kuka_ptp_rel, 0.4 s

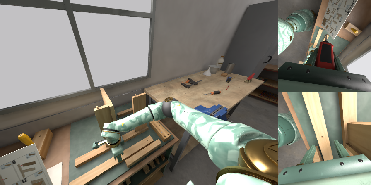R joints 76 23 -100 96 -137 90 -39, 421 -75 78, 0 -1 -100, 100 -1 0, 62. L joints 117 53 -72 90 -122 143 93, 450 280 526, 6 -27 -96, 98 20 0, 42. Torso joints 367. Base. Head -31 32. Camera 133 -46 655, 73 -44 -53, -51 -86 0

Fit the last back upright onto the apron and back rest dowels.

R: PTP_REL {A1 -1.59, A2 -0.60, A3 -0.53, A4 -1.38, A5 -0.80, A6 -1.48, A7 0.20}
L: GRIP(31.9)
